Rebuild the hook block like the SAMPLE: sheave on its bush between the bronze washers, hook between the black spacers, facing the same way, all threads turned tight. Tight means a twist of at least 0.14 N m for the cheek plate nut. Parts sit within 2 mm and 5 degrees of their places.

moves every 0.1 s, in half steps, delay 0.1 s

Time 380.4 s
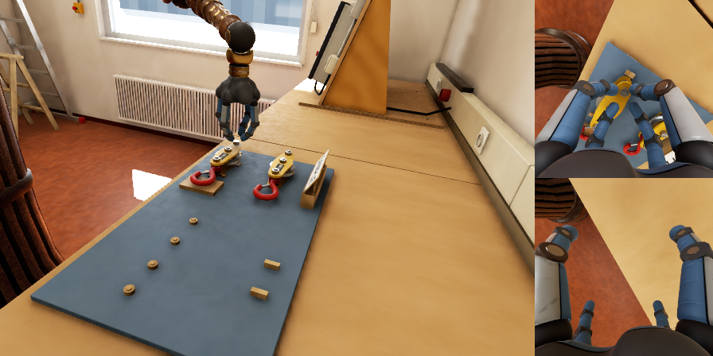C528 R392540249501600499502499400195t500390679i609500679m500609679r391500679e448471335 L482591493500600500550500587034t500527679i527500679m500473679r473500679e424494576

hold
L500510500
L500522500
L497522500
L497516500
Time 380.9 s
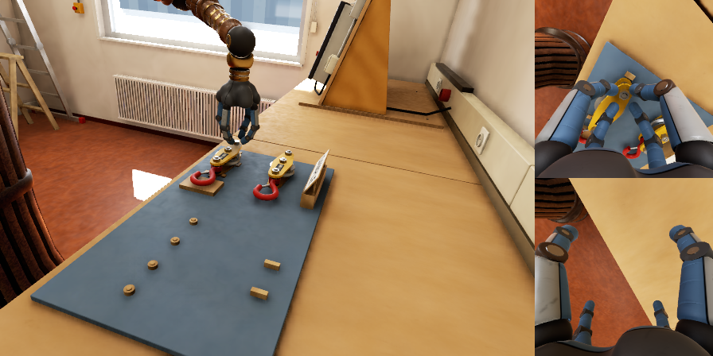C528 R392540249501600499502499400195t500390679i609500679m500609679r391500679e448471335 L482594493499600500550500587034t500527679i527500679m500473679r473500679e424495575

L497508500
L498502499
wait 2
L497498500t500497500i497500500m500503500r502500500
Lt500495500i495500500m500505500r504500500
Lr504500500
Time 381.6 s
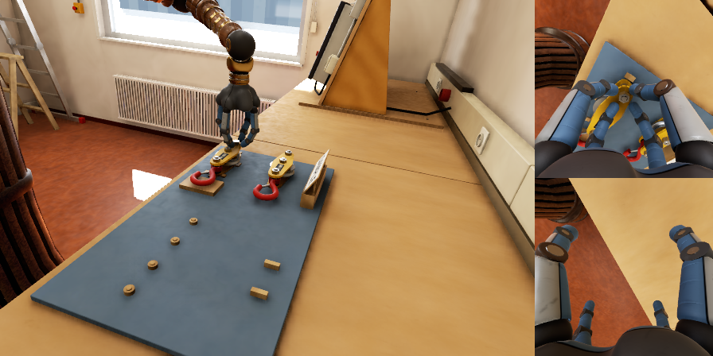C528 R392540249501600499502499400195t500390679i609500679m500609679r391500679e448471335 L482596493500600500550500587033t500526679i526500679m500473679r473500679e424497575

Lt500495500i495500500m500505500r505500500
Lt500495500i495500500m500505500r505500500
Lt500495500i495500500m500505500r505500500
Lt500500499i497500500m500505500r505500500
Lt500501500i500500499m500506500r505500500
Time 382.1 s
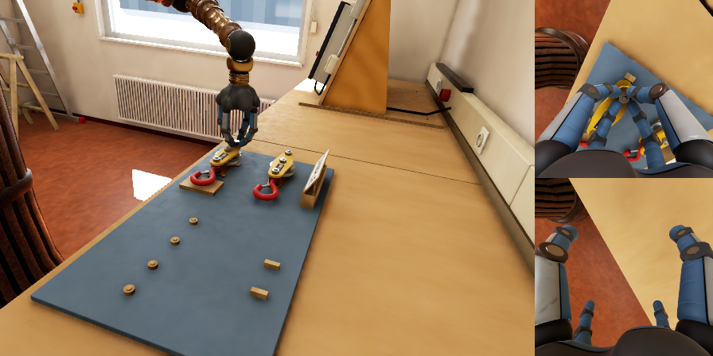C528 R392540249501600499502499400195t500390679i609500679m500609679r391500679e448471335 L482596493500600500550500587019t500520679i520500679m500481679r480500679e424497575

Lm500506500r505500500
Lt500499500i497500499m500502499r502500499
Lt500494497i490500496m500506496r507500496
Lt500490495i485500493m500511492r512500492
L497500500501506498500t500490494i484501492m500513492r514500492
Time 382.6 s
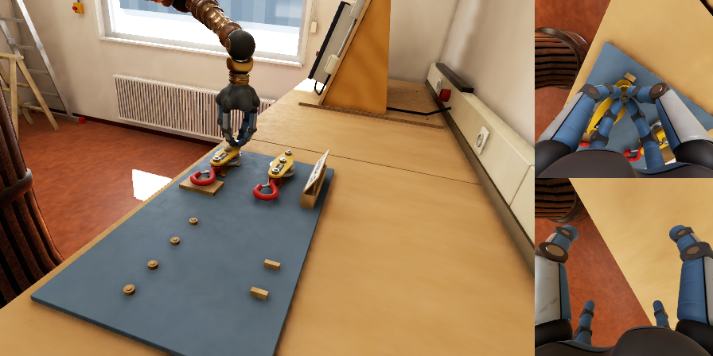C528 R392541249501600499502499400195t500390679i609500679m500609679r391500679e448471335 L482596493500600500550500587016t500520679i519499679m500485679r483500679e424497575

L498498499498540499500t500492496i487501494m500510494r510501494
L498498499498576499500
L500498500500590500500t500492496i487501493m501511494r511501494
L500498500500592500500t500491495i485502492m501513493r513501493
L500498500500592500500t500489494i483502490m501515491r515501491
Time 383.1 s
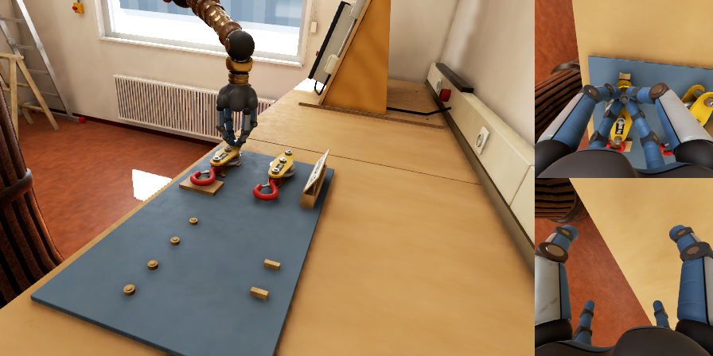C528 R392540249501600499502499400195t500390679i609500679m500609679r391500679e448471335 L482596493500600500588500547014t500519678i518499679m499485678r483500678e425493575

L500498497498592499500
L500496497497594500500
L500496497497594500500i483503491
L500496497498592499500
L501496496498592499500
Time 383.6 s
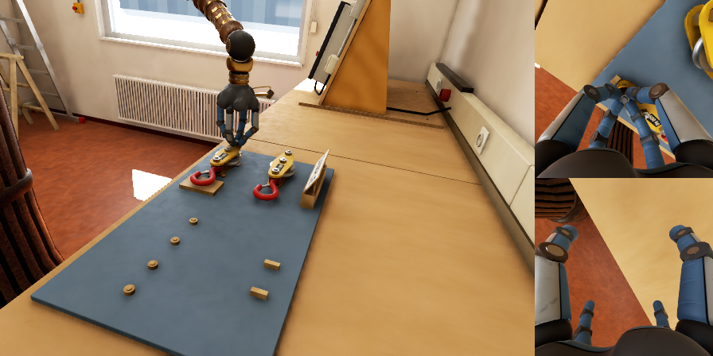C528 R392540249501600499502499400195t500390679i609500679m500609679r391500679e448471335 L482596494499600500592500460014t500519678i518498678m499485678r484499678e427487574

L501496496500594500500
L501496496500594500500
L499496494497592500500
L499496494497592500500
L499496494497594500500
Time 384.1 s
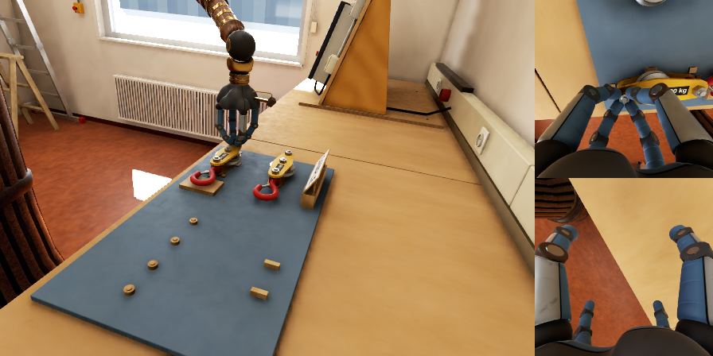C528 R392540249501600499502499400195t500390679i609500679m500609679r391500679e448471335 L482596494499600500527500404014t500518678i518498678m499485678r483499678e429481572

L497496493499594502500i484505491m503515491
L497496493500592500500
L497496493499592502500
L497496493499594502500
L496496495497594500500
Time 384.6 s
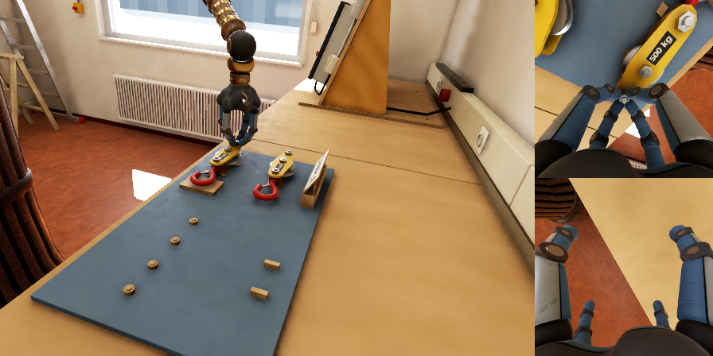C528 R392540249501600499502499400195t500390679i609500679m500609679r391500679e448471335 L482596494499600501442500419014t500518678i517498678m498485678r483500678e431477570

L496496495497592500500m504515492r516501491e506498495
L495496494499592502500
L496496495500594500500
L496496495500594500500
L495496497499592502500
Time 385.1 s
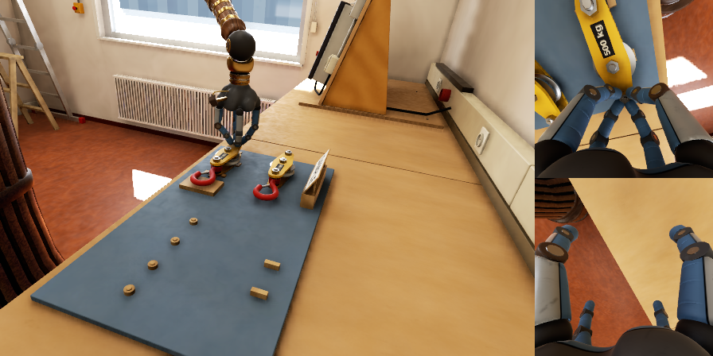C528 R392540249501600499502499400195t500390679i609500679m500609679r391500679e448471335 L482596494500600501400500495014t500519678i517499678m498485678r483500678e431474569

L495496497499564502500
L495496497500526500500t499490494i484504491m505514492
hold
hold
Lt499493497i490503495m503509495r510500495
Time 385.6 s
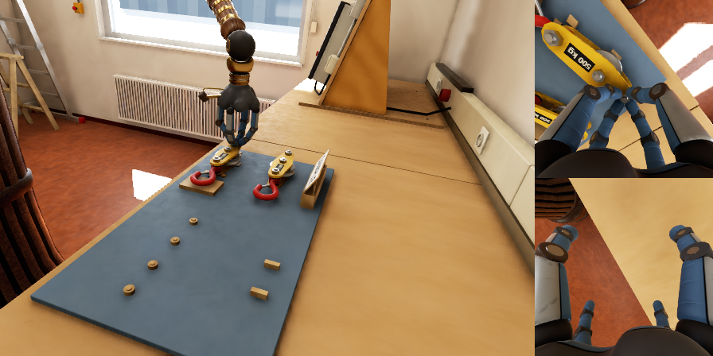C528 R392540249501600499502499400195t500390679i609500679m500609679r391500679e448471335 L482596493500600500405500532014t500519678i517499678m499485678r483500678e432473568

Lt500498499i497501499m501502499r503500499
Lt500501500i501500500m500499500r499500500
Lt500501500i501500500m500499500r499500500
Lt500502499i502500499m500498499r498500499
Lt500503499i503500499m500498499r498501499
Lt500506500i507500500m501491499r493501499
Lm501490501r493501500
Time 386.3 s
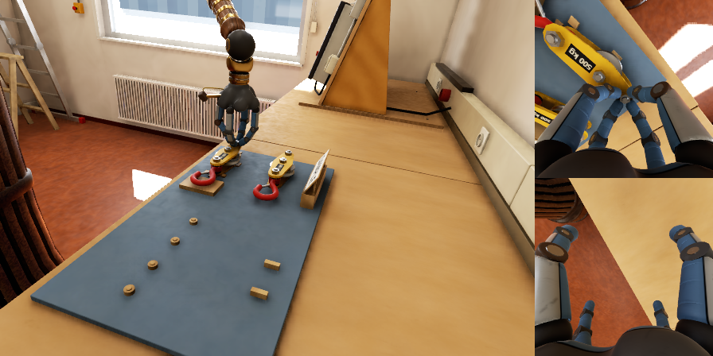C528 R392540249501600499502499400195t500390679i609500679m500609679r391500679e448471335 L482596493500600500405500532020t500522678i520499678m498482678r479499679e432473568

Li505501501m501492501
Lm501496501r498500501
L497498500500488500500
L497498500500452500500i501500500
L498498499500420500500
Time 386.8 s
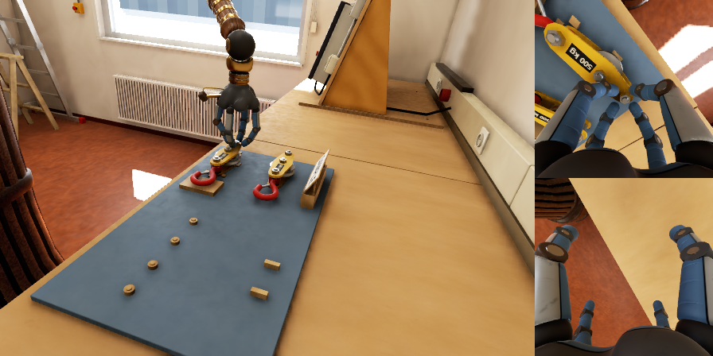C528 R392540249501600499502499400195t500390679i609500679m500609679r391500679e448471335 L482596493500600500404500528034t500527679i526500679m500473679r473500679e432473568

L500498500500408500500e502520501
L499498502500406500500
L497500500501406498500
L496500499501406498500
L497498498500406500500
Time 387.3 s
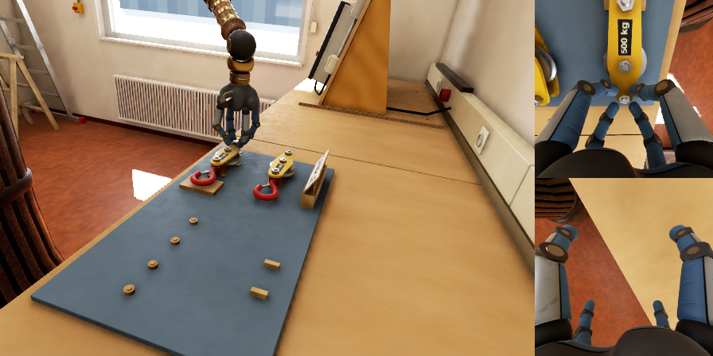C528 R392540249501600499502499400195t500390679i609500679m500609679r391500679e448471335 L482596493499600500415499447034t500527679i526500679m500473679r473500679e431476570

L498498499500406500500
L499498502501406498500e497524505
L497498500501408498500
L497498500500408500500
L498498499500406500500
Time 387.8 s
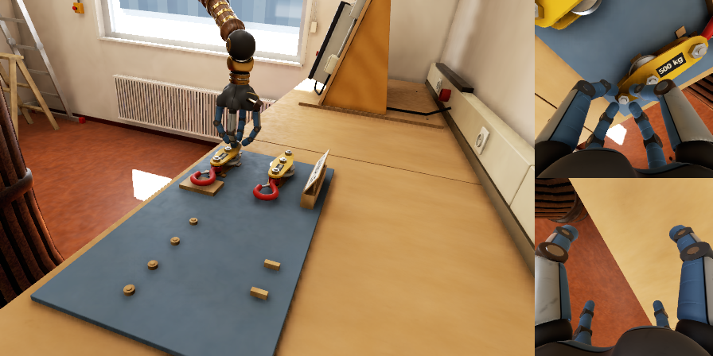C528 R392541249501600499502499400195t500390679i609500679m500609679r391500679e448471335 L482596493499600500489500401034t500527679i526500679m500473679r473500679e429480572

L497500498501406498500
L497500498501406498500
L497498500500406500500
L497498500500406500500
L497500500501406498500
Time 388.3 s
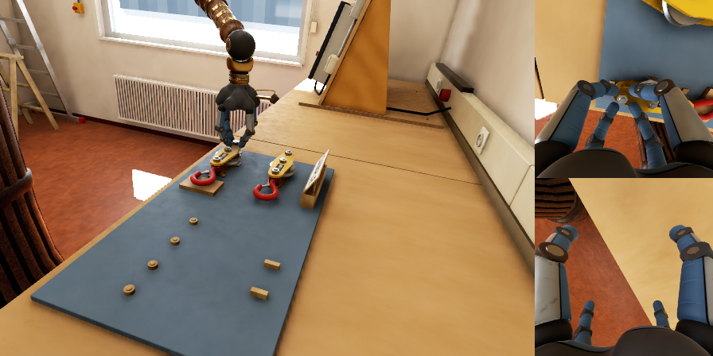C528 R392541249501600499502499400195t500390679i609500679m500609679r391500679e448471335 L482596493499600499572500430034t500527679i526500679m500473679r473500679e428484573

L497498500501408498500
L498498499500408500500
L498498499500406500500
L498500499503406500500e501530498
L498500499503406500500
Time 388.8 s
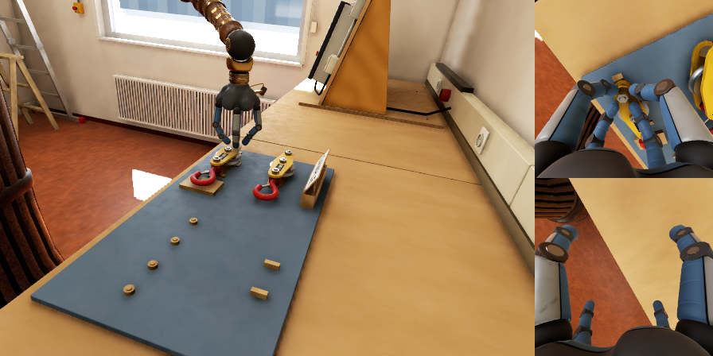C528 R392540249501600499502499400195t500390679i609500679m500609679r391500679e448471335 L482596493500600499599500513034t500527679i526500679m500473679r473500679e426489574

L497498498500406500500
L497498500500406500500
L497500500501406498500
L498498499501410498500
L498498499500440500500
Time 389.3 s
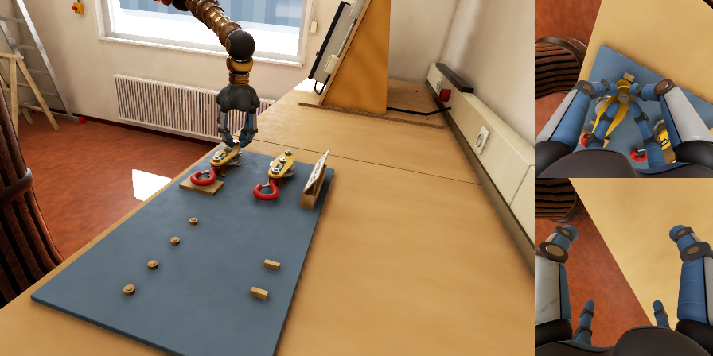C528 R392540249501600499502499400195t500390679i609500679m500609679r391500679e448471335 L482596493500600500551500586034t500527679i526500679m500473679r473500679e424496575

L497500498500476500500
hold
L497498500
hold
hold
Lt500496500i496500500m500504500r505500500
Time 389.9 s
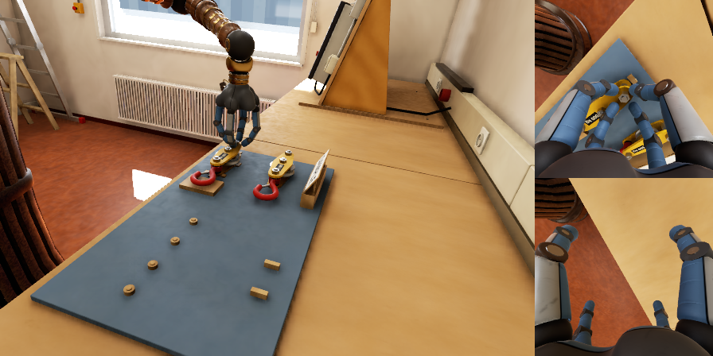C528 R392540249501600499502499400195t500390679i609500679m500609679r391500679e448471335 L482596493500600500525500597034t500527679i526500679m500473679r473500679e423498576

Lm500505500r506500500
Lt500496500i495500500
Lt500496500i495500500m500505500r506500499
Lt500496500i495500500m500505500r506500499
Lt500496500i495500500m500505500r506500500
Lt500501500i495500500m500506500r505500500
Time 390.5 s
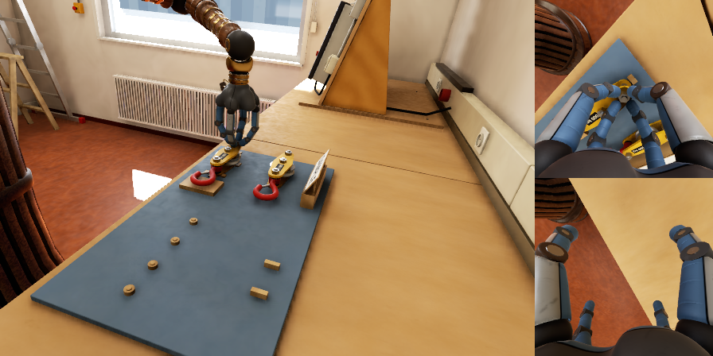C528 R392540249501600499502499400195t500390679i609500679m500609679r391500679e448471335 L482596493500600500526500597022t500521679i520500679m500479679r481500679e423498576

Li499500500m500506500r500500499
Lt500497499i496500498m500503498r503500498
Lt500492496i490500494m500509494r510500494
Lt500488495i484500491m500514491r516500492
Lt500488494i483500490m500516490r517500491
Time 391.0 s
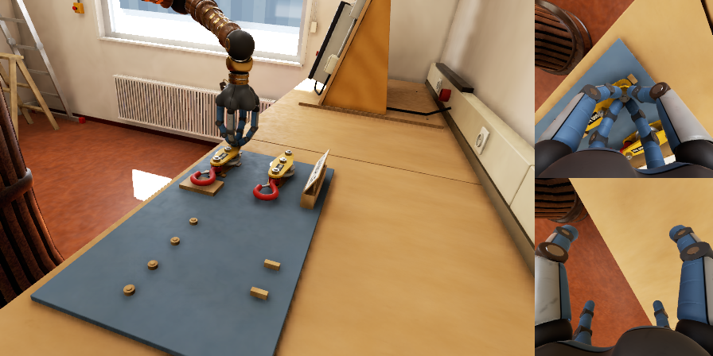C528 R392541249501600499502499400195t500390679i609500679m500609679r391500679e448471335 L482596493500600500526500597018t500520679i518500679m500483679r483500679e423498576

L498498499500516500500
L497498498500554500500
L497498500500584500500r516499491
L497498500500594500500i484502491r516498491
L498496499500594500500
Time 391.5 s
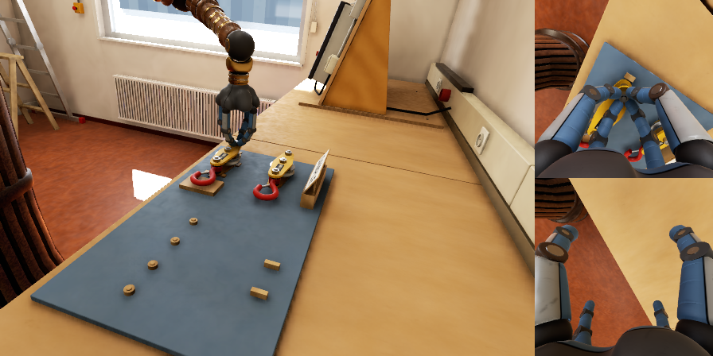C528 R392540249501600499502499400195t500390679i609500679m500609679r391500679e448471335 L482596493500600500559500581015t500519678i518498679m499484678r485501678e424495575

L498496499500592500500
L500498500500592500500i484503491m502515492r516497491
L500496500500592500500
L500496500500592500500
L500498500500594500500e508490496
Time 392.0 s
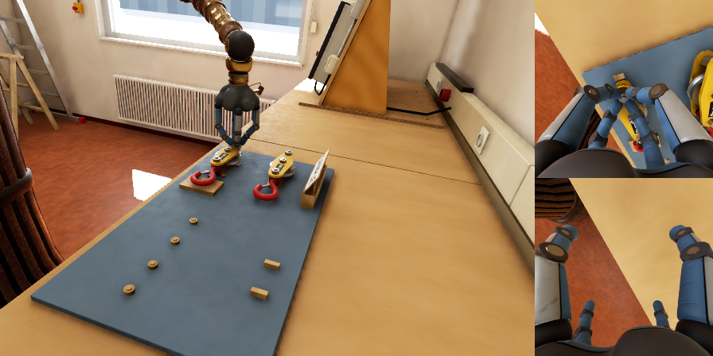C528 R392540249501600499502499400195t500390679i609500679m500609679r391500679e448471335 L482596493500600500600500505015t500518678i518498679m500483679r485500678e427488574

L500496500500594500500
L500496500500592500500
L501496498500592500500
L501496498500592500500
L501496498498592499500i484504491m501515492r516497491
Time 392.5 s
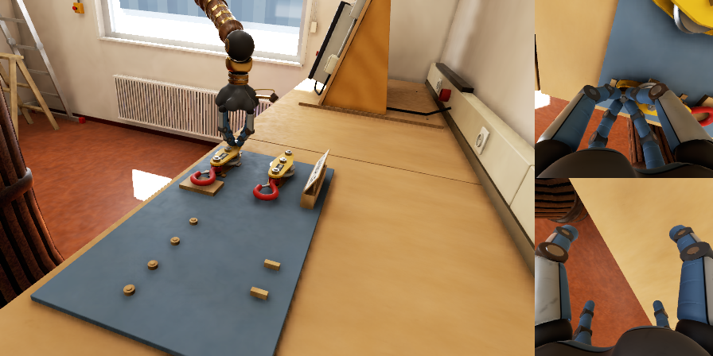C528 R392540249501600499502499400195t500390679i609500679m500609679r391500679e448471335 L482596493500600501566501425015t500518678i518498679m500483679r485500678e428483572

L500496497498594499500
L501496496500594500500i483504491
L501496496500592500500
L501496496499592502500
L501496496499592502500i484505491m503515491r517496490e507496493
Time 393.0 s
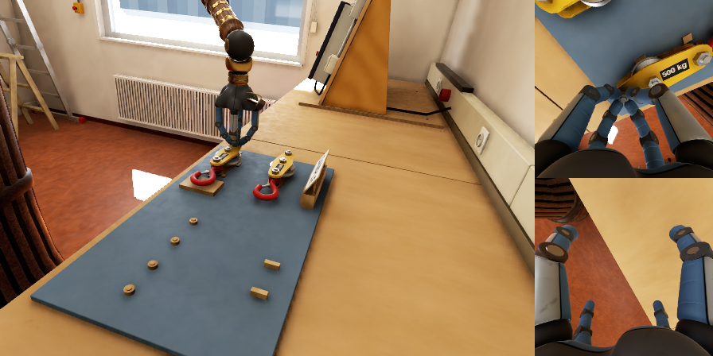C528 R392540249501600499502499400195t500390679i609500679m500609679r391500679e448471335 L482596494500600501484501401015t500518678i518498679m499483679r484499679e430478571

L499496494498592499500
L499496494498594499500
L499496494499594502500
L499496494499592502500m502517491r517496490
L497496493500592500500
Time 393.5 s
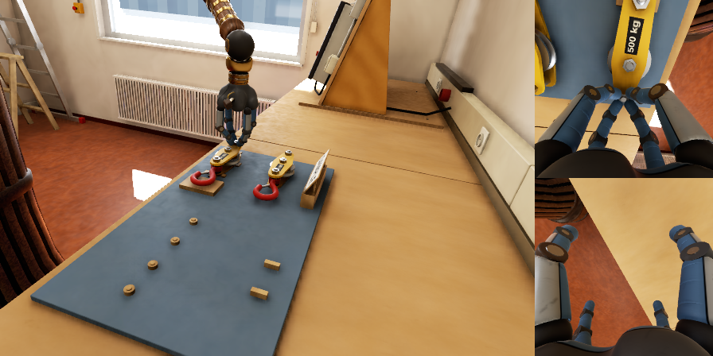C528 R392540249501600499502499400195t500390679i609500679m500609679r391500679e448471335 L482596494500600500413500451015t500518678i518498679m500483679r484499679e431475570

L497496493500584500500
L497496493500550500500
L496496495500516500500m500515491r517495489
hold
hold
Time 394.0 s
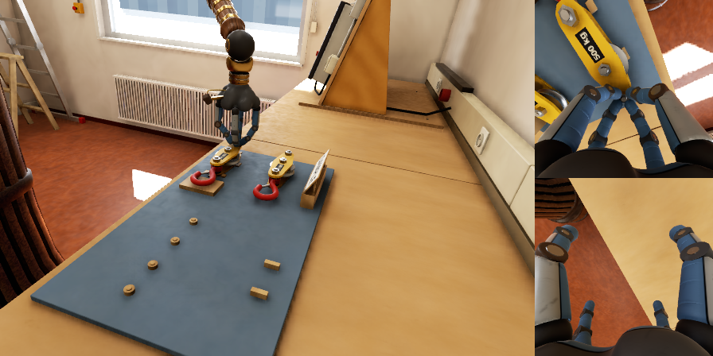C528 R392540249501600499502499400195t500390679i609500679m500609679r391500679e448471335 L482596494501600501400500506015t500518678i518498679m501484679r484499679e432472568

Lt500493496i489503494m500511494r513496493
Lt500498499i497501499m500503499r504499499
Lt500501500i501500500m500499500r499500500
Lt500501500i502500500m500499500r499500500
L496498495t500502499i502500499m500498499r499500499
Lt500502500i503500500r499500499
Lt500507500i507500500m500492500r493500499
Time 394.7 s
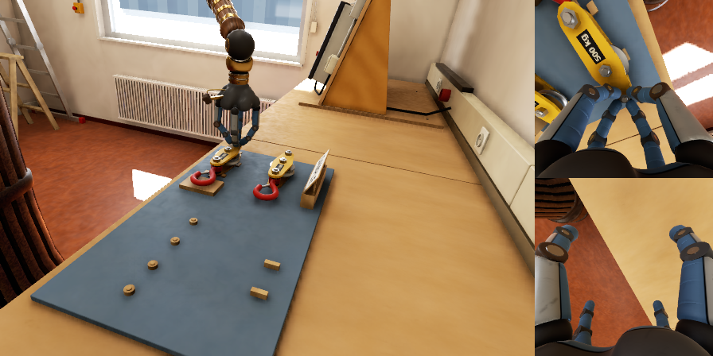C528 R392540249501600499502499400195t500390679i609500679m500609679r391500679e448471335 L482596493500600500400500506020t500520678i519498678m500481679r480500680e432472568

Li507501500r492500498
Lt500504500r492500499
Li503502500r496500500
L497498500500492500500r499500501
L497498500500456500500r501500501
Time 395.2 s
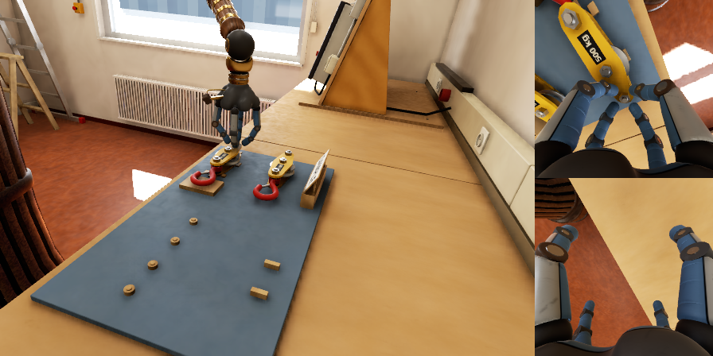C528 R392540249501600499502499400195t500390679i609500679m500609679r391500679e448471335 L482596493500600500400500505033t500526678i526500678m500474679r472500678e432472568

L498500499500422500500
L498500499500408500500
L497498500500406500500e499520504
L497498500500406497500
L497498500500406497500
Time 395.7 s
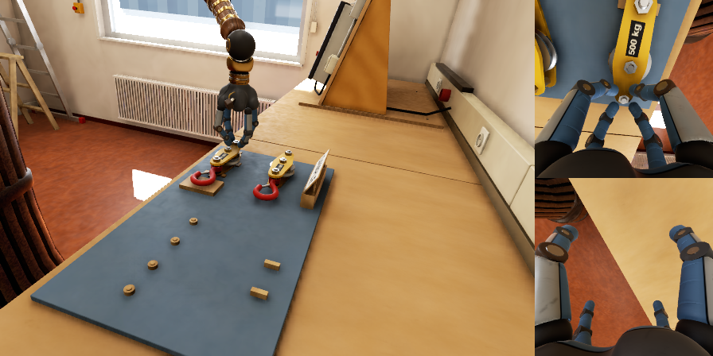C528 R392540249501600499502499400195t500390679i609500679m500609679r391500679e448471335 L482596493500600500424500435033t500526678i527500678m500473679r473500679e431475569

L497498500500406500500
L498498499500406500500
L498500499501406498500
L498498499501406498500
L497498500500406500500
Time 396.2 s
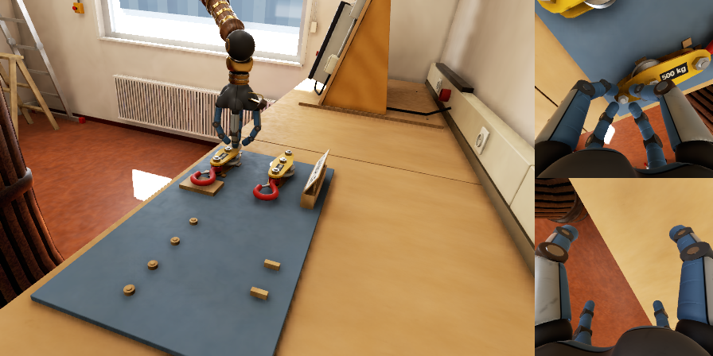C528 R392541249501600499502499400195t500390679i609500679m500609679r391500679e448471335 L482596493500600500505500400033t500526678i527500678m500473679r473500679e430479571

L497498500498406499500
L497500500500406497500e494526505
L497500500501408498500
L497498498500408500500
L498498499500406500500
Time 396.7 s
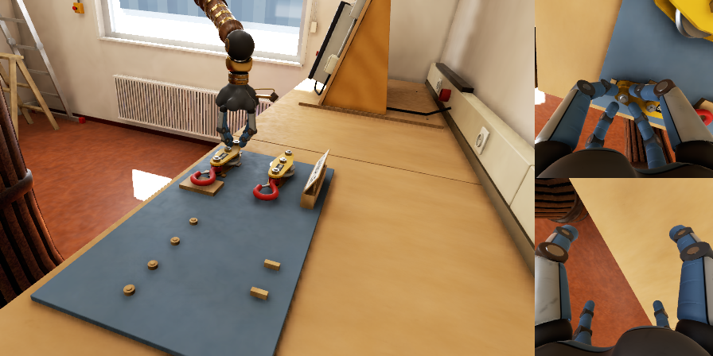C528 R392540249501600499502499400195t500390679i609500679m500609679r391500679e448472335 L482596493500600500581500442033t500526678i527500678m500473679r473499679e428484573

L498500499500406500500
Re504504505 L498498499501406498500e499526502
L497498500501406498500
L496500499500406500500
L497500498500406500500
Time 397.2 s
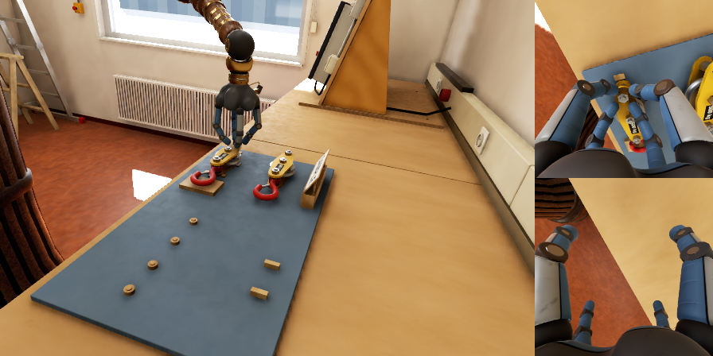C528 R392540249501600499502499400195t500390679i609500679m500609679r391500679e448471335 L482596493500600500596499529033t500526678i527500678m500473679r473500679e426489574

L498498499500406500500
L498498499500406500500
L497498500501412498500
L497498500501444498500
L498498499500480500500
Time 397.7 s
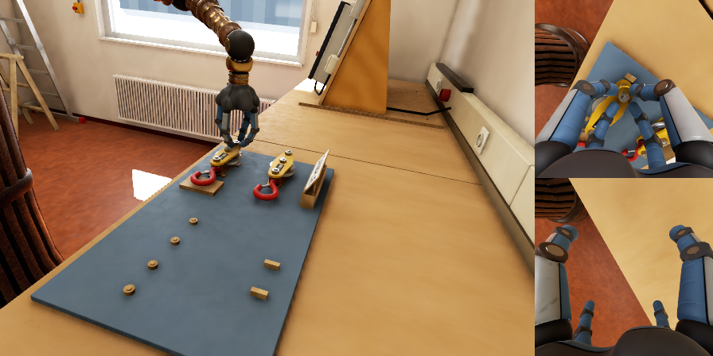C528 R392540249501600499502499400195t500390679i609500679m500609679r391500679e448472335 L482596493501600500542499591033t500526678i527500678m500473679r473500679e424496575

hold
hold
L497498500500500500500t500499501i499500501m500502500r502500500
L497500500t500496501i496500501m500505500r505500500
L497500500i496500500
Lt500494500i494500500m500505500r506500500
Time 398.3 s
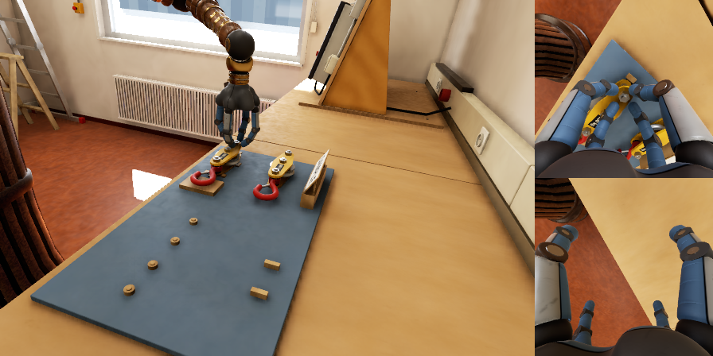C528 R392540249501600499502499400195t500390679i609500679m500609679r391500679e448472335 L482596493500600500538500593031t500525679i526500679m500475679r475500679e424496575

Lt500494500i494500500m500505500r506500500
Lt500494500i495500500m500505500r501500500
Lt500500499m500506500
Li499500499m500506500
Lt500493496i492500496m500505497r509500496
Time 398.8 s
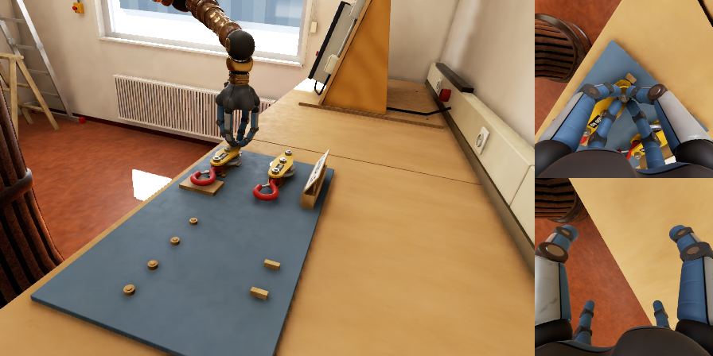C528 R392540249501600499502499400195t500390679i609500679m500609679r391500679e448472335 L482596493500600500538500593019t500520681i521500680m500482679r478500680e424496575

Lt500487495i487500493m500509494r515500493
Lt500483493i482500491m500514490r519500491
Lt500485493i484500492m500515491r514501493
L497500498500504500500i485501492m500516491
L497500498500538500500t500487493i485502491
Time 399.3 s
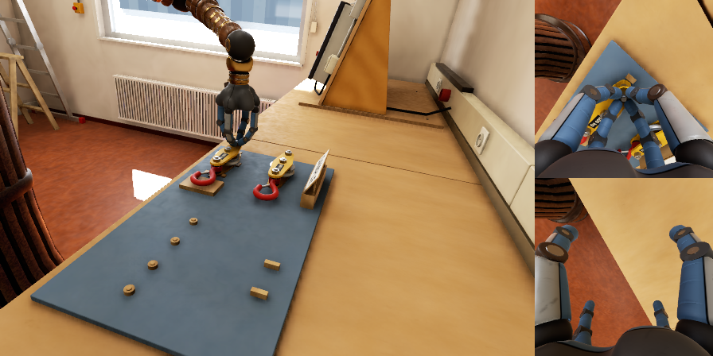C528 R392540249501600499502499400195t500390679i609500679m500609679r391500679e448472335 L482596493500600500538500593016t500518680i517499678m500483679r484499678e424496575

L497500498500576500500
L497500498500594500500
L497500498500596500500
L498500499500596500500
L498500499499594502500e510488492
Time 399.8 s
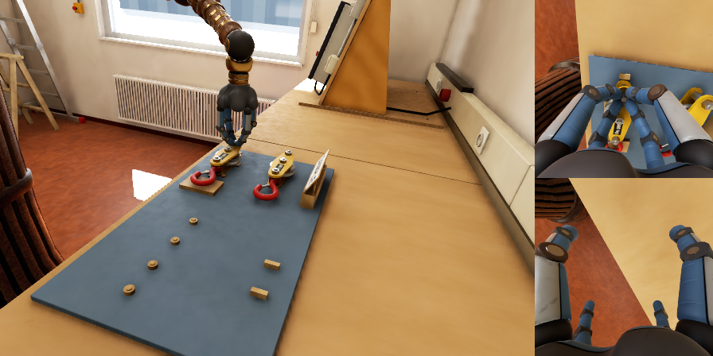C528 R392540249501600499502499400195t500390679i609500679m500609679r391500679e448472335 L482596493501600501587499550016t500518679i517499678m500483679r484500678e426491574

L498498499499592502500i485505492m502516491r513499493
L498498499500592500500
L498498499500592500500
L498498499500592500500
L498498499500594500500i484506491m503516490
